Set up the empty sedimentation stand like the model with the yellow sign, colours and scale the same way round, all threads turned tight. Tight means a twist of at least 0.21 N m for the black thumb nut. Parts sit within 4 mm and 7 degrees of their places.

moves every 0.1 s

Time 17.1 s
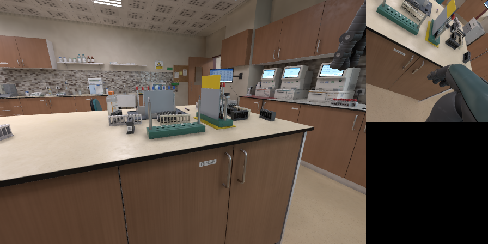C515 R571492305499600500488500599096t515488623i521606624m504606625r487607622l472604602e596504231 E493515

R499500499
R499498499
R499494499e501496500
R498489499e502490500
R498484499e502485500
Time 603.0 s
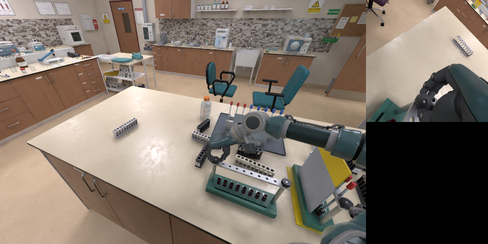C536 R533619350501600499407501536019t513529624i523565626m507563624r490541557l478541552e610554286 E471535

R499499498501538500500
R498499498501536500500
R498499497501535500500
R498499497501535500500
R498499498501538500500
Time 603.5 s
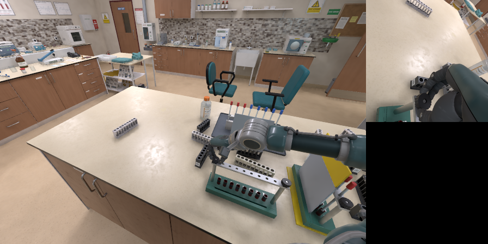C536 R533619350501600499448501585019t513530624i524565625m507563624r490542556l478542551e611550282 E471535

R498499498501541501500t506511497i498494498r500501500
R498499498501544501500
R498499499501550500500
R498499499500554500500
R498499499500556500500e470536544
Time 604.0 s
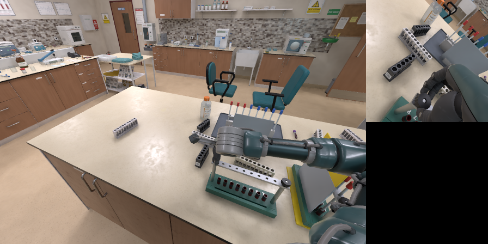C536 R533619350499600499533501594020t515530624i523566625m507563624r490543556l478542551e605562295 E471535

R498499499501552499500
R498499499501532499500
R499499499
hold
hold
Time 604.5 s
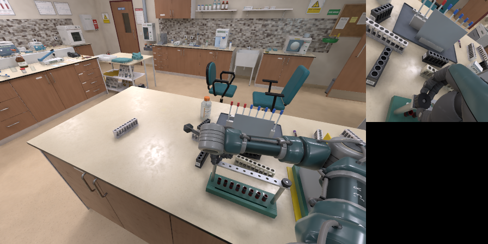C536 R534619349500600500566500575020t515530624i523565625m506563624r490543556l478542551e597570306 E471535

Rt502507498i500496499m500499499
R499499499500499500500t500502500i500499500m500499500
R499499499500494500500t500499500i500501500m500501500
R499499499500486500500t500499500i500501500m500502500
R499499498500469499500t500498500i500502500m500503500
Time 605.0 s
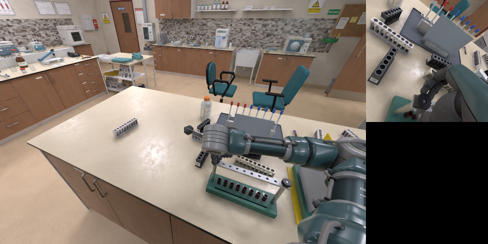C536 R533619349500600500553500585023t515527624i523567625m506564624r490543556l478542551e599569304 E471535

R498499498500452499500t500498500i500503500m500503500
R499499497500444500500t500493500i500507500m500507500r500499502l500499501
R500498497500444501500t500492500i500507500m500509501l500498504
R500498498501451501500i500504500r500498506l501497504
R500499500501458501500r500499504l501499505
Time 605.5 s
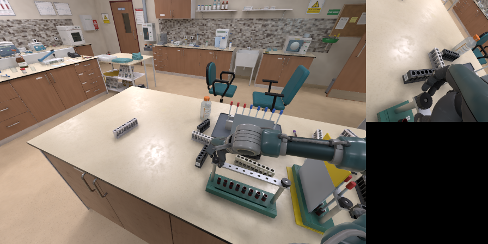C536 R533619349501600500463501593040t515519624i523574625m506574625r490541560l478539555e611553285 E471535

R499499500500462501500m500501500
R499499501500464501500r500500502l500500503
R500499500500466501500i500501500r500500502
R500499500500467501500r500500502l500500502
R499499500500465500500r500500502
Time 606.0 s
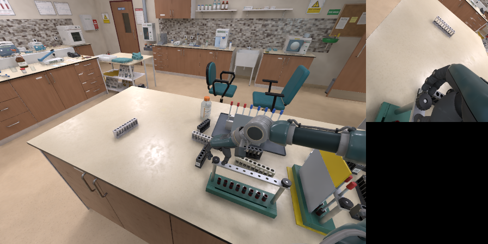C536 R534619350500600500415500552041t515519624i523575625m506575625r490541564l478539558e612549282 E471535

R498499499500461500500r500500502l501500501
R498499499500459500500r500500502l501500501
R498499499500454500500
R498500499500448500500
R498500499500444500500
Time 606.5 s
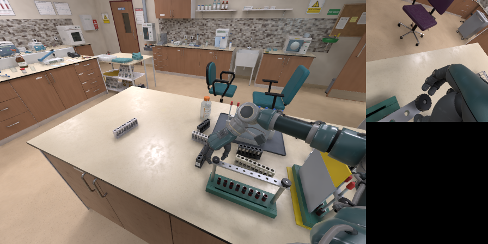C536 R533619350500600500404500471041t515519624i523575625m506575625r490541566l479539560e606561294 E471535

R499500499500442500500e469528540
R499500498500442499500
R498499497500443499500
R499500497500459499500
R500500498500482499500
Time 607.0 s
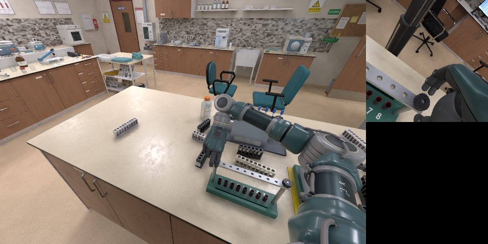C536 R533619349499600500463499407041t515519624i523575625m506575625r490541566l479539560e591572311 E471535

R501500497
hold
hold
hold
R499499499t500504500i500497500m500496500
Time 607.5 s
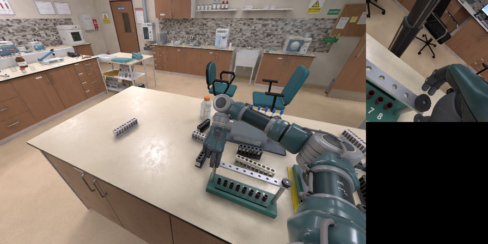C536 R533619350500600500464500407041t515519624i523575625m506575625r490541566l479539560e590572312 E471535

R500499499500501499500t500510500i500491500m500491500
Rt500512500i500489500m500488500
R500499498500502500500t500511500i500489500m500489500
Rt500502499i500500499m500499499
R499500498501501500500t501510497i500499499m500498498r500500498l500500498
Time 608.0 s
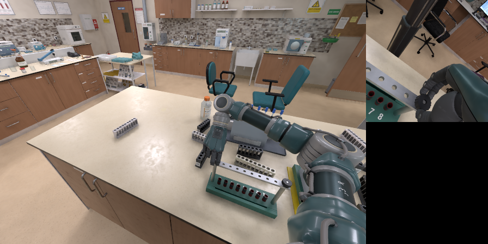C536 R533619350500600500462500408023t515527625i523566625m506565625r490541566l479539560e590572312 E471535

R499500498501501500500t502520493i499495498m499494496r500500497
R499499498500503500500t503523492i499491497m499491496l501500497
R499499497500509500500i499491497r500500497
R499498497500518500500t502523492i499489497m500489496r500500497l501501497
R499498497500534500500
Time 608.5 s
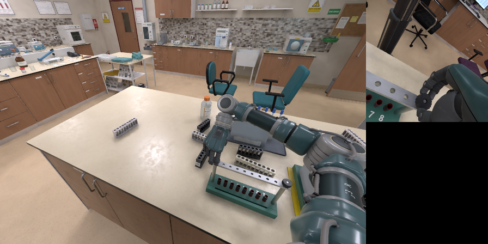C536 R533619349500600500444500417019t514530624i524564624m506563624r490541561l479540556e592571309 E471535

R499498497500548500500t503523492r500500497l500500498
R499498497501555501500m500491497l500500498
R499498498501557501500
R499498498500557501500r500501497l500501498
R498499498500555501500
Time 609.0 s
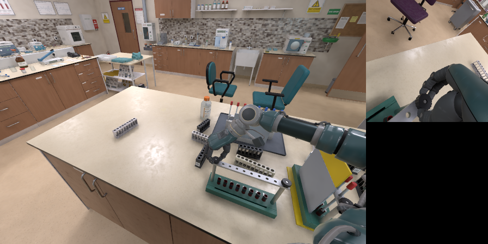C536 R533619350501600500400501503019t513530624i524564625m506563625r490541558l479540553e607559292 E471535

R498499498501548500500e514477472
R499499498501541500500t506523492r500501499l500501499
R499499498501537501500
R499499498500536501500
R498499498500535500500
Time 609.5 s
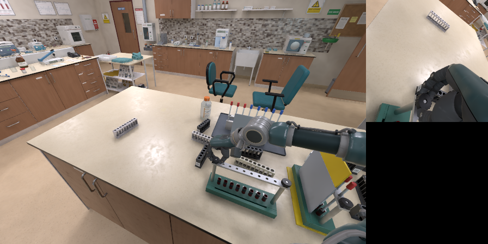C536 R533620350500600499428500569019t514530624i524564625m506563625r490542556l478542551e611550282 E471535

R498499498501534500500
R498499498501536500500
R498499498500540500500
R499499498501544500500t506523492i497489496r499501499l500500499
R499499498501549500500
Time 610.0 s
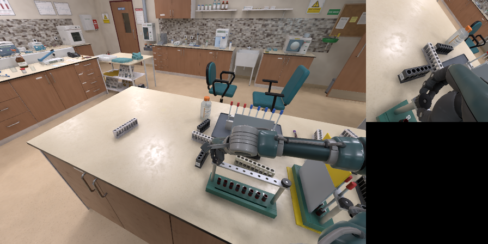C536 R533620349500600500491500600019t515530624i524565625m506563625r490543556l478542551e610553287 E471535

R499499498500554500500
R499499498500556500500
R499499498500553499500e467537541
R499499498500534499500
R499499498500513499500
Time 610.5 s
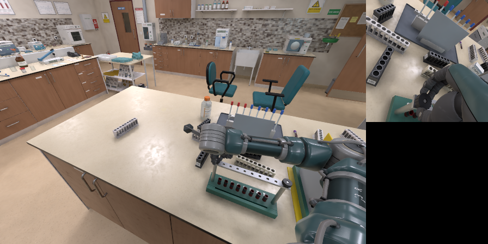C536 R534619349499600500565500576019t516530624i524565625m506563625r490543556l478542551e597571305 E471535

hold
Rt503519494i498489497m500492497
Rm500493497
hold
Rt501510497i499494498m500496498
Rt500501500i500500499m500499500
R500499499500499500500t500499500i500501500m500501500
Rt500499500i500502500m500502500
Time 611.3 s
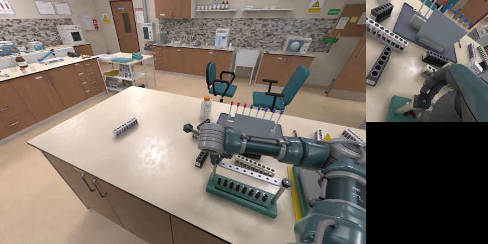C536 R534619349500600500565500576022t516528624i524566625m506564625r490543556l478542551e597571306 E471535

R499499498500496500500t500499500i500502501m500502500
R499500499500491500500t500498500i500503500m500503500
R499500499501478500500t500491500i500508500m500510500r500499504l501499503
R499499498501460500500t499492500i500507500r500499503l500499503
R500498497500447500500i500504500r500498507l501498506
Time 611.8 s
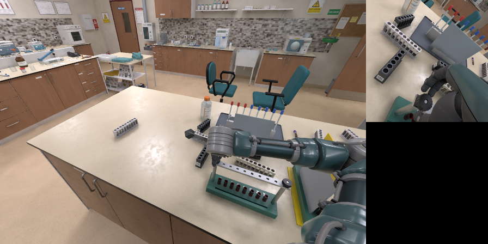C536 R533620349500600500537500593037t516521624i524574625m506573625r490542558l478541553e603565298 E471535

R500498497500443500500r500499504l500499503
R500498498500447500500
R499499500501455500500r500500502l500500502
R499499500500461501500
R499499500500464501500r500500502
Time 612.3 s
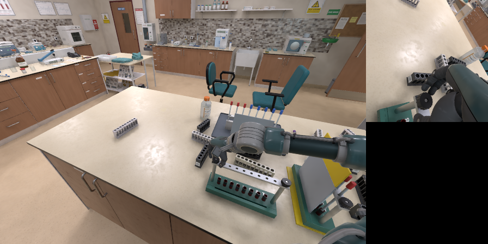C536 R533619349501600499450501587041t515519624i524574625m506575625r490541563l478540557e611549283 E471535

R499499500500466501500r500500502l501500502
R499499500501467501500
R499498500500467501500r500500502
R499499500500465501500
R499499499500461500500
